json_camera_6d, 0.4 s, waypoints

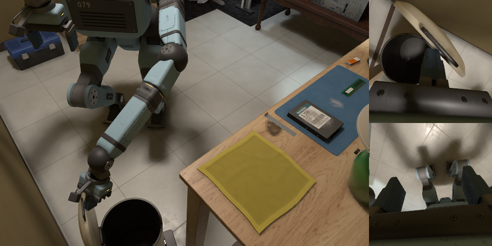R -361 -224 767, -1 66 75, -100 -8 6, 94. L -301 262 885, -29 88 37, -83 -42 36, 0. Camera 1445, 1 -66 -75
{"right": {"position": [-0.361, -0.224, 0.767], "rotation": [-0.096, 0.750, -0.655, -0.995, -0.078, 0.057], "gripper": 0.094}, "left": {"position": [-0.301, 0.262, 0.885], "rotation": [-0.472, 0.198, -0.859, -0.831, -0.424, 0.359], "gripper": 0.000}}

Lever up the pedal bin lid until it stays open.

{"right": {"position": [-0.361, -0.224, 0.766], "rotation": [-0.096, 0.750, -0.655, -0.995, -0.078, 0.057], "gripper": 0.094}, "left": {"position": [-0.321, 0.268, 0.878], "rotation": [-0.476, 0.206, -0.855, -0.832, -0.422, 0.361], "gripper": 0.000}}
